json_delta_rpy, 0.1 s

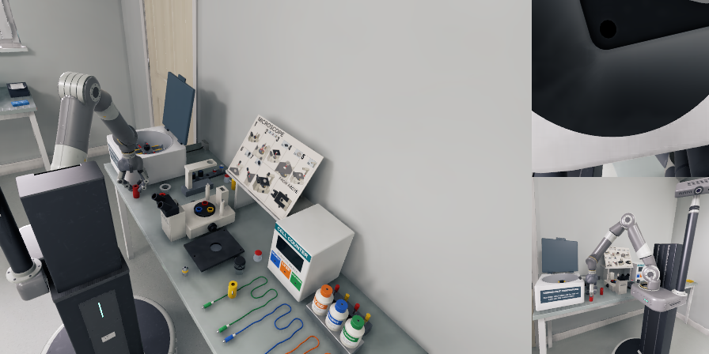R 389 -310 851, -1 -4 -100, -26 -96 4, 26, tips 0 -24 175, 30 20 177, 0 26 178, -30 20 177. Base. Camera -955 36 1844, 62 -55 -56, -60 -79 12

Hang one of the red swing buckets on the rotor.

{"arm": {"position": {"x": 0.0, "y": 0.0, "z": 1.9}, "grip": 0.07, "thumb": {"thumb_x": 0.0, "thumb_y": 4.6, "thumb_z": -1.7}, "index": {"index_x": 0.0, "index_y": -2.9, "index_z": -0.3}, "middle": {"middle_x": 0.0, "middle_y": -2.6, "middle_z": -0.9}, "ring": {"ring_x": 0.0, "ring_y": -2.9, "ring_z": -0.2}}}
